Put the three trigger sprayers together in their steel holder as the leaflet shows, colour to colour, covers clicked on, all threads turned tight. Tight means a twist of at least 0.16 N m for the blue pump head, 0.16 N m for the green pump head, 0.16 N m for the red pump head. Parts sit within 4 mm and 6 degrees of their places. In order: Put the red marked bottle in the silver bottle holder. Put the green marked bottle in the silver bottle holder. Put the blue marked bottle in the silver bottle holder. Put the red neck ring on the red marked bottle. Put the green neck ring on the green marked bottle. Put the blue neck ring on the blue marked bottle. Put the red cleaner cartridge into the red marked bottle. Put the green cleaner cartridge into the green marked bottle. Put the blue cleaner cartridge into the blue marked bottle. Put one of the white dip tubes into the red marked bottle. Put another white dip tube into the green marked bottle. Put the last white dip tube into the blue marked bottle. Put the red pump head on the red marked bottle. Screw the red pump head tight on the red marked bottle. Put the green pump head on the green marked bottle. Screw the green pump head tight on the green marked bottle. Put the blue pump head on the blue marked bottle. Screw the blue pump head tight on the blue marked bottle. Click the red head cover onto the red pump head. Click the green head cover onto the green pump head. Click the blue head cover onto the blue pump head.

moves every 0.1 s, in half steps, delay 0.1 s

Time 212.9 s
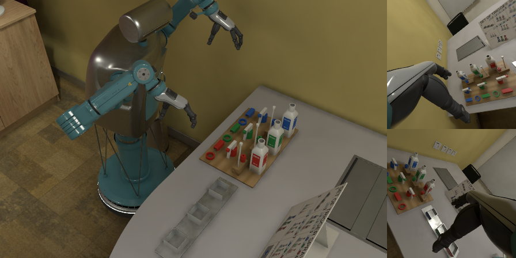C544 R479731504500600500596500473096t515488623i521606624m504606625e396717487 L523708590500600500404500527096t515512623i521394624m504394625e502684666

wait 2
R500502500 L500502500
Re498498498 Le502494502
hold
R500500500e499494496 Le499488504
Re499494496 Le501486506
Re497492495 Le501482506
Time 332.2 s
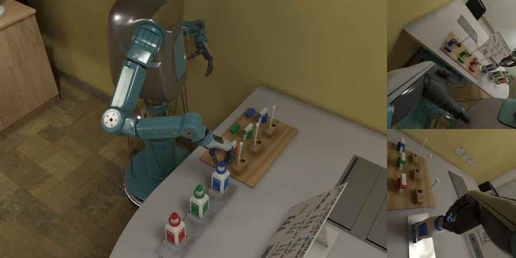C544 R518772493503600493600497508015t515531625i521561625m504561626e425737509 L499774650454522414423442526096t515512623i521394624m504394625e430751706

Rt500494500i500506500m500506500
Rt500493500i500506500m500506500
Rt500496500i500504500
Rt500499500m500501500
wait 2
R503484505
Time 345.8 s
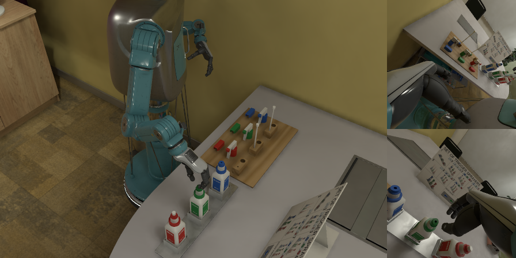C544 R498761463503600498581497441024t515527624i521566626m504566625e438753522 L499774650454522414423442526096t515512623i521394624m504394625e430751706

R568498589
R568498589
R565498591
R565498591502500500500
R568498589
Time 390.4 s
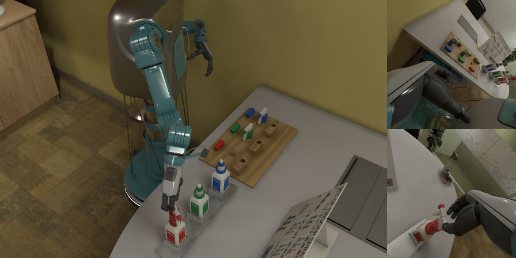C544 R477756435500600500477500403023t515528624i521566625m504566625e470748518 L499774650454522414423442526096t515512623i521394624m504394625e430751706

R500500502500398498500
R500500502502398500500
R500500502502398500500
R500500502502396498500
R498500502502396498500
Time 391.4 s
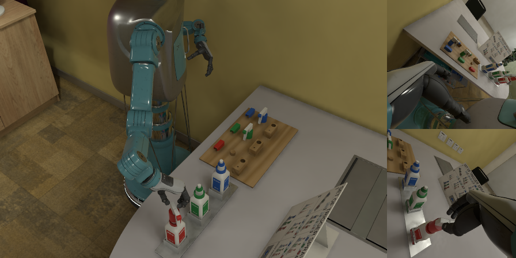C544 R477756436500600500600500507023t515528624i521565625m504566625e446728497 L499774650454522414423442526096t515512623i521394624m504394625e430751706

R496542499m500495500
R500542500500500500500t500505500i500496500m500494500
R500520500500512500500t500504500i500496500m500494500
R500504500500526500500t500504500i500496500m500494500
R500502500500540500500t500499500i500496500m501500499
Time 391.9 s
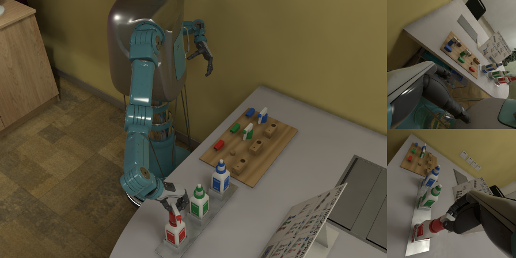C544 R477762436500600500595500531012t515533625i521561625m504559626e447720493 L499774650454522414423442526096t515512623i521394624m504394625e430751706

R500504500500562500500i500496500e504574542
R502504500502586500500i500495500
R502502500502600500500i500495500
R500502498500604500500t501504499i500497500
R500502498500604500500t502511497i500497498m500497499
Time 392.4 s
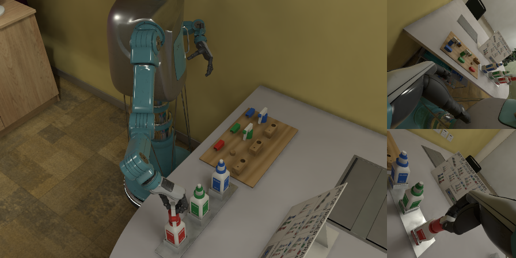C544 R477762436500600500595500470013t514530625i521555626m505560625e448739505 L499774650454522414423442526096t515512623i521394624m504394625e430751706

R500504498500604500500t503517495i499494496m500495498e548550555
R500502498500604500500t503519494i499491496m500494498
R500502498500604500500i499490496
R500502498500604500500t503517495
R500502498500604502500m500494497
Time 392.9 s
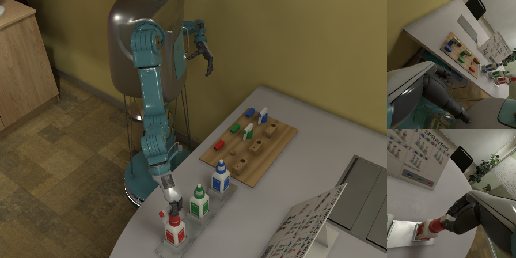C544 R477763435500600501532501405010t514533624i521555625m504560625e460750518 L499774650454522414423442526096t515512623i521394624m504394625e430751706

R500502500500604502500
R500502500500604502500
R498502500500604502500
R498502498500604502500
R498502500500604502500
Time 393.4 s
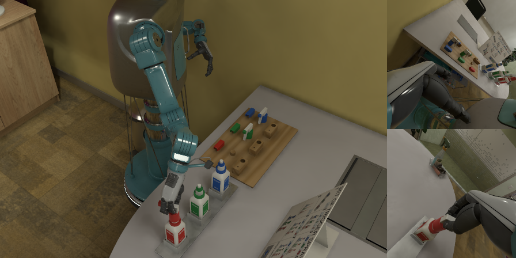C544 R477763435501600500442501419010t514533624i521555625m504560625e477746519 L499774650454522414423442526096t515512623i521394624m504394625e430751706

R498502500500602500500
R498500500500572502500
R500500500500532502500
hold
hold
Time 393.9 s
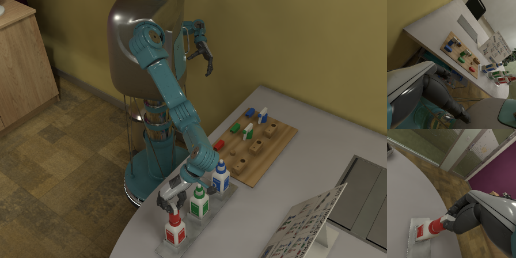C544 R477763435500600500403500476010t514533624i521555625m504560625e485732511 L499774650454522414423442526096t515512623i521394624m504394625e430751706

R500500500500488500500t502515495m500495498
R500500500500476500500t501507498i500496498m500498499
R500500500500468500500t500499500i500501500m500501500
R500496500500468500500
R500474500500478500500t499498500i500501500m500502500
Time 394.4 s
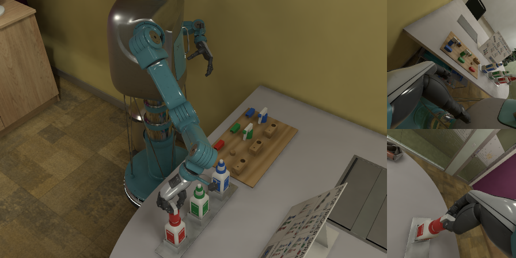C544 R477763435500600500407500463012t515532624i521557625m504560625e484735513 L499774650454522414423442526096t515512623i521394624m504394625e430751706

R502454500500484500500t499498500i500502500m500503500
R502462500500456500500t500496500i500503500m500504500e505510515
R502486500500418500500i500508500e487538532
R500500500500398500500t501499500m500502500e465550530
R500500500500394500500
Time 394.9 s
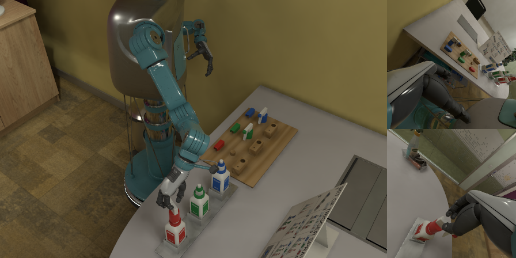C544 R477756435500600500429500429021t514527625i521561625m504564625e483740517 L499774650454522414423442526096t515512623i521394624m504394625e430751706

R500500502500392500500m500501500
R500500502500392500500
R500500502500394500500e435508477
R500500500500394498500
R500500500502392498500
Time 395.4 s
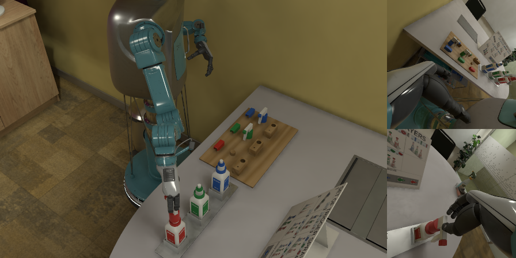C544 R477756435499600500520500402023t515528625i521566625m504566625e469748518 L499774650454522414423442526096t515512623i521394624m504394625e430751706

R500500502502392498500
R500500502502394498500
R500500502500394498500
R498500502500392498500
R498500502502394500500
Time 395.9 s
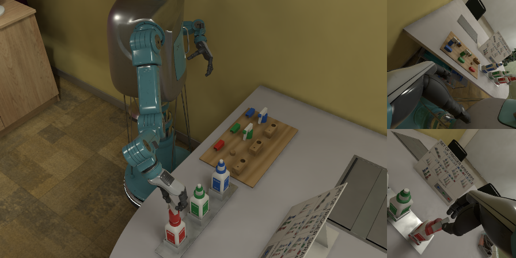C544 R477756436500600500592500462023t515528625i521566625m504566625e454739505 L499774650454522414423442526096t515512623i521394624m504394625e430751706

R498500502502410500500
R500500502500426500500
R500500500500434500500t500502500i500498500m500499500
R498520500500456500500t500506500i500495500m500496500
R496544499i500495500
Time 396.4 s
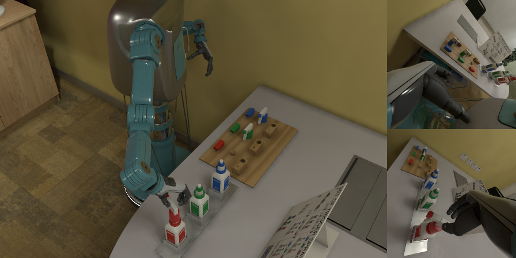C544 R478756436499600500592500540023t515528625i521566625m504566625e450715491 L499774650454522414423442526096t515512623i521394624m504394625e430751706

R500542500500502498500t500505500i500495500m500496500
R500518498500512500500t500505500i500495500m500496500
R502504500500526500500t500501500i500494500m500496500
R502502500500542500500t501503499i500498499m500499500
R500504500500564500500t502510497i500496498m500498499
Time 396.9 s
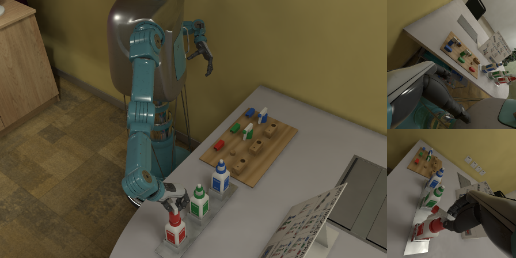C544 R477762436500600500592500538012t514533625i521558626m504561626e449717492 L499774650454522414423442526096t515512623i521394624m504394625e430751706

R498504500500586500500t503517495i499494497m500497498e505604558
R498502500500600500500t503518494i499492497m500495497
R500502500500606500500i499491496m500494497
R500502500502608500500i500490497
R500502498500608500500e549554561
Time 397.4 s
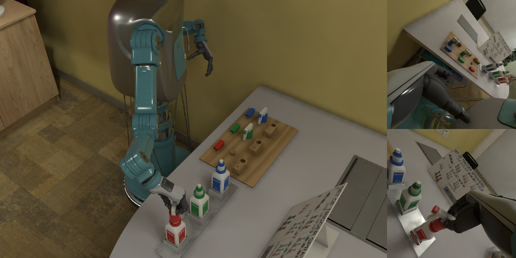C544 R477763436500600500593500464010t514535624i521558625m504561625e451741506 L499774650454522414423442526096t515512623i521394624m504394625e430751706

R502502498500608500500
R500502498500608500500
R500502498500606500500
R500502498500606502500
R500504498500608502500
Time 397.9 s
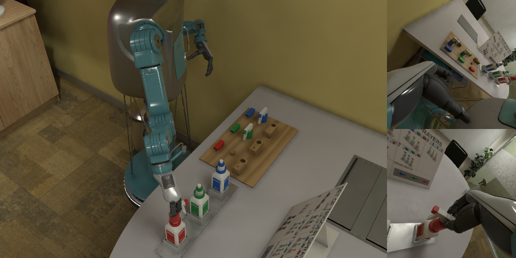C544 R477763435501600500521500402010t514535624i522558625m504561625e465750519 L499774650454522414423442526096t515512623i521394624m504394625e430751706

R500504498500608502500
R498504500500608502500
R498504500502608502500
R498504500502608500500
R498504500502606500500
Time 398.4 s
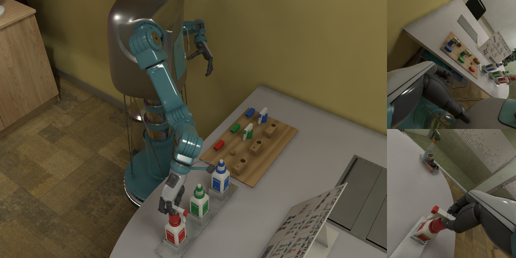C544 R477763435501600500430500428010t514535624i522558625m504561625e482743519 L499774650454522414423442526096t515512623i521394624m504394625e430751706

R498502500500580502500
R498502500500538502500
hold
R500502502
hold
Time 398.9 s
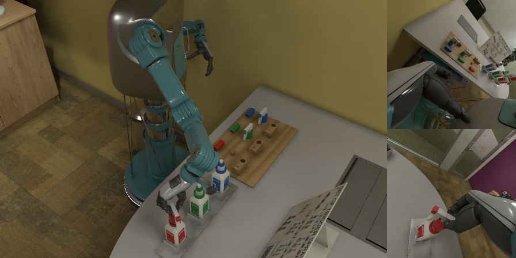C544 R477763435500600499403500477010t514535624i522558625m504561625e487731511 L499774650454522414423442526096t515512623i521394624m504394625e430751706

hold
R500502500502498500500t503515495m500494498
R500502498502488500500t502507498i499496498m500497499
R500502498500478500500t499500500i500501500m500501500
R500502500500470500500t500499500
